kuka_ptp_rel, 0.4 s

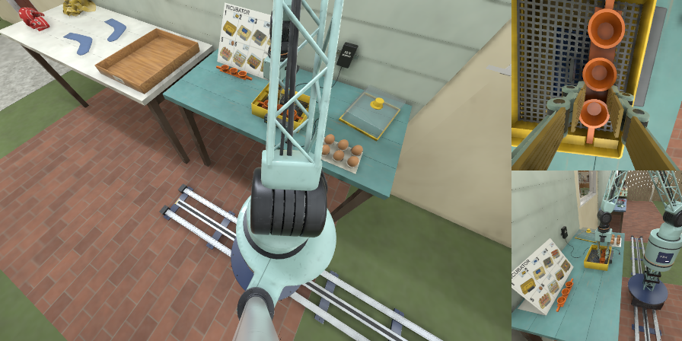R joints 63 37 125 0 18 -63, 310 -551 71, 0 0 -100, 0 100 0, 35. Torso joints 164. Base. Camera 13 153 736, 24 -43 -87, -87 -50 0

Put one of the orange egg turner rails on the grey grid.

PTP_REL {A1 0.03, A2 -0.07, A3 -0.03, A4 0.14, A5 0.13, A6 -0.40}
GRIP(47.9)
